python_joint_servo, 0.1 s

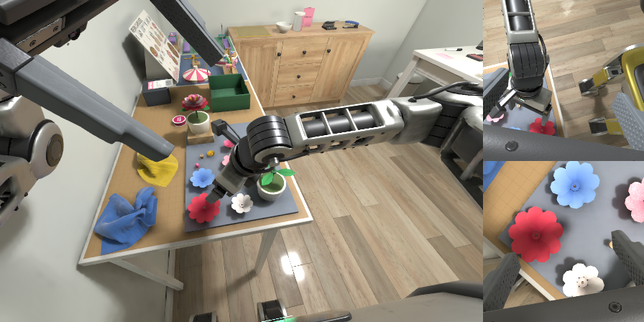R joints 78 34 -94 124 -123 64 43, 377 -5 117, 28 39 -88, 80 -61 -2, 98. L joints 75 10 -23 121 -73 112 -7, 268 12 419, -13 -63 -76, -91 38 -17, 110. Torso joints 446. Base. Camera 117 -12 495, 65 -10 -76, -15 -99 0
right.servo_j([1.362, 0.594, -1.647, 2.156, -2.138, 1.116, 0.744])
right.gripper.move(0.098)
left.servo_j([1.313, 0.180, -0.408, 2.104, -1.277, 1.952, -0.114])
left.gripper.move(0.110)
torso.move(0.446)
base.move(0.000, 0.000, 0.000)

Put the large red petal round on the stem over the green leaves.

right.servo_j([1.334, 0.386, -1.677, 2.055, -2.215, 1.225, 0.967])
left.servo_j([1.316, 0.179, -0.407, 2.102, -1.275, 1.951, -0.113])
torso.move(0.445)
